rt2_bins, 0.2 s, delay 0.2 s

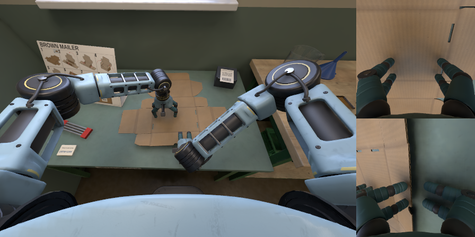R 335 -29 7, 47 2 -88, -88 -3 -47, 25, tips 19 -21 109, 19 21 109, -19 20 109, -19 -21 109. L 511 66 27, 5 0 -100, -3 100 0, 84, tips 19 50 131, 19 -50 131, -19 -50 131, -19 50 131. Base. Head 0 57. Camera 124 1 575, 54 0 -84, 0 -100 0

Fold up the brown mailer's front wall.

0 128 128 128 128 128 128 196 128 128 128 128 128 128 128 128 128 128 128 128 128 128 126 128 128 128 64 128 128 128 128 128 128 128 128 128 128 128 128 128 128 128 128 128
